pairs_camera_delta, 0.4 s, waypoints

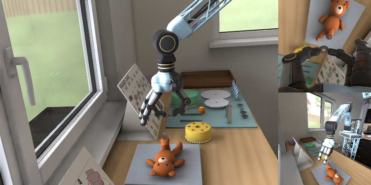R 112 86 1110, 8 95 31, -99 11 -8, 21, tips 0 -25 158, 30 101 174, 0 19 160, -30 100 173. Camera 1398, -9 -95 -31

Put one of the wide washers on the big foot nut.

position x=-22 y=+24 z=-17 rotation rx=-1.3 ry=-10.0 rz=-3.3 grip=-15 thumb thumb_x=+0 thumb_y=+4 thumb_z=-1 index index_x=+0 index_y=+0 index_z=+0 middle middle_x=+0 middle_y=-5 middle_z=-2 ring ring_x=+0 ring_y=+0 ring_z=+0
